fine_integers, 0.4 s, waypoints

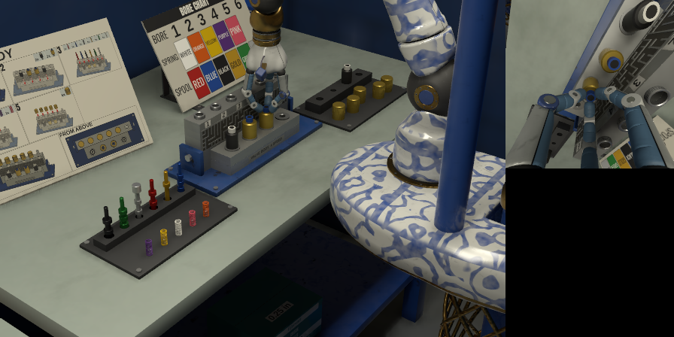R 469 -20 112, 0 -1 -100, 100 0 0, 14, tips 0 -15 147, 15 9 146, -12 7 146. Base. Camera -531 1280 938, 54 -67 -52, -78 -62 -1
46879,-2017,11157,22174,22212,-131,1448,0,-1451,14651,1520,854,14627,-1211,654,14616,0,0,0

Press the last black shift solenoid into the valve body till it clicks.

46875,-2014,11164,22126,22174,-68,2127,0,-1804,14603,1766,1003,14571,-1591,913,14594,-6,-56,1
